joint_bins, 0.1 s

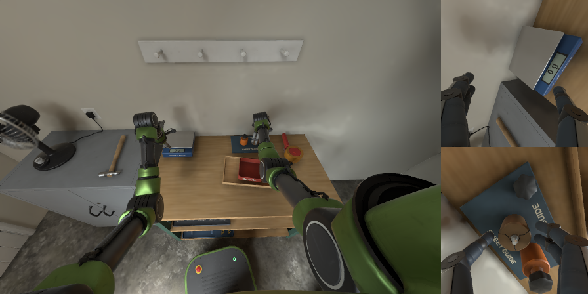R joints 14 44 49 -17 -56 -153, 750 -419 67, 0 0 -100, -81 59 1, 68, tips 0 -43 146, 12 43 147, -12 40 147. L joints -4 35 86 6 -112 9, 762 158 217, 74 -6 -67, -67 -10 -74, 126, tips 0 75 145, 12 -74 147, -12 -74 147. Torso joints 637. Base. Camera 112 -18 818, 63 -14 -77, -22 -98 0

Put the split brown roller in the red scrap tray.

128 128 128 128 128 128 120 128 129 128 128 127 128 128 127 128 128 128 128 128 128 128 255 128 128 128 128 128 128 128 128 128 128 128 128 128
